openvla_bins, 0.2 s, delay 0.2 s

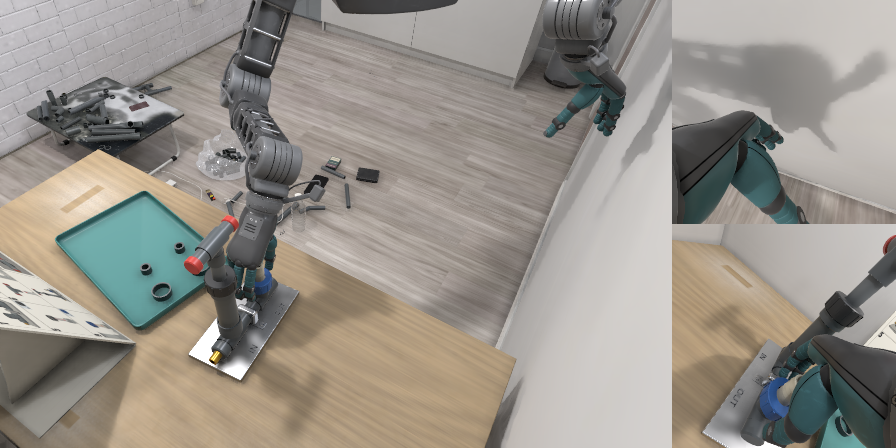R -143 101 857, -6 69 72, -41 64 -65, 60, tips 15 9 124, 24 84 125, 6 83 125, -10 40 63. L 428 -166 822, -11 69 71, -97 9 -24, 96, tips 15 12 123, 21 -106 124, 4 -106 125, -13 -107 122. Base. Camera 766, 5 -70 -71

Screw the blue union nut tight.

129 127 128 132 73 72 159 128 128 128 128 128 128 128 128 128 128 128 128 128 128 128 128 128 128 255 128 128 128 128 128 128 128 128 128 128 128 128 128 128 128
